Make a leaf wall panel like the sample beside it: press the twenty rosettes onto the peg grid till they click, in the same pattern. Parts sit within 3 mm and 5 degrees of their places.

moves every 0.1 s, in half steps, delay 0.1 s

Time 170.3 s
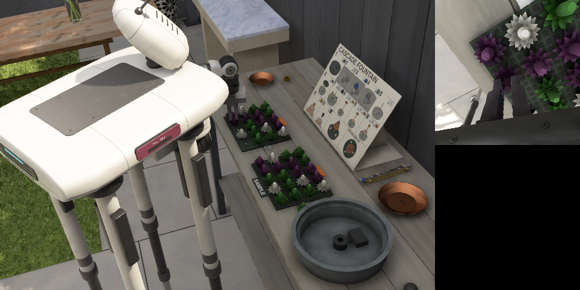C537 R488773658499600500600501500012e402718630

hold
R500498502
R500496500
R500488500
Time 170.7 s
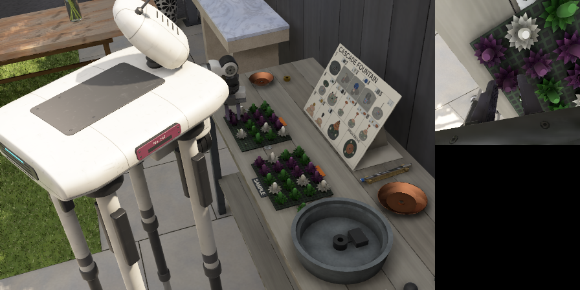C537 R488772659500600500600500500030e402718630

R500480502
R495470516500498500500
R489464535500496500500
R479474562500494500500
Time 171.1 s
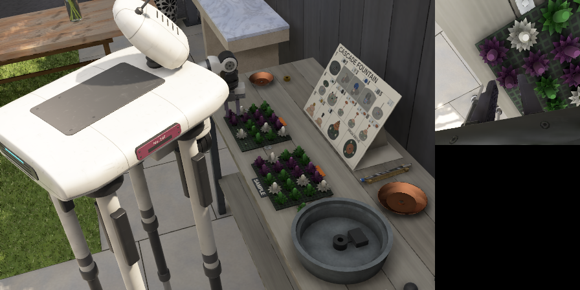C537 R487767662500600500600500501030e402715630

R471488586500492500500
R466498600500492500500
R465500603500492500500
R467500604502492500500
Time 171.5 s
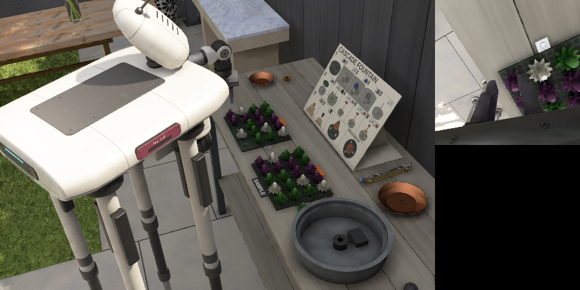C537 R480765682500600500600500507030e405715632

R467500604502492500500
R465500603502492500500
R465502603502492500500
R465502603502492500500
